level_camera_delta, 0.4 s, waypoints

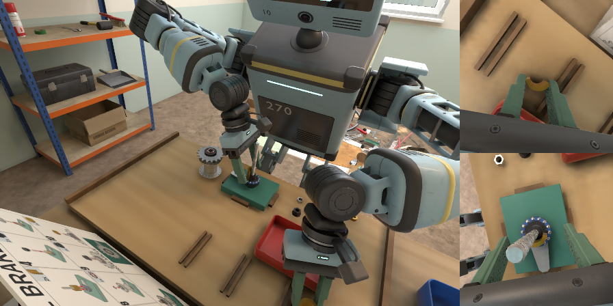R 78 410 494, 32 93 -20, -52 0 -85, 71. L 165 453 197, -5 93 -36, -99 0 14, 28. Base. Camera 495, 4 59 81, 100 -6 0

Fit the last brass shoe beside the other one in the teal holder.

R497490502500500500503 L500491500500502500473 B500500500
